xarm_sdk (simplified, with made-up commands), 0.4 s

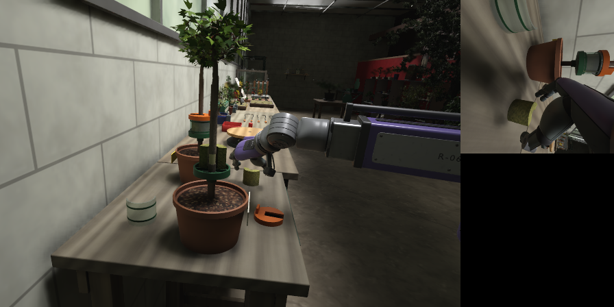R 662 -160 906, -7 -70 -71, 99 -11 0, 75, tips 15 2 122, 24 92 122, 6 92 123, -9 31 78, -18 32 70. Base. Camera 507 596 1180, 27 -92 -29, -95 -30 5
arm.set_servo_cartesian([661.6, -160.1, 905.6, 179.9, 44.8, 83.8])
arm.set_gripper_position(684)
arm.move_thumb(14.8, 2.4, 121.8)
arm.move_index(23.7, 92.2, 121.9)
arm.move_middle(6.2, 92.4, 122.8)
arm.move_ring(-8.5, 31.2, 78.4)
arm.move_little(-18.3, 32.4, 70.2)
base.move(0.0, 0.0, 0.0)

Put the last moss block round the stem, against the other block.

arm.set_servo_cartesian([662.8, -160.1, 887.6, 180.0, 53.6, 83.4])
arm.set_gripper_position(687)
arm.move_thumb(14.7, 2.3, 121.8)
arm.move_index(23.8, 92.1, 121.9)
arm.move_middle(6.7, 92.6, 122.7)
arm.move_ring(-8.6, 31.1, 78.1)
arm.move_little(-17.2, 32.1, 70.2)
base.move(0.2, 0.1, 0.0)
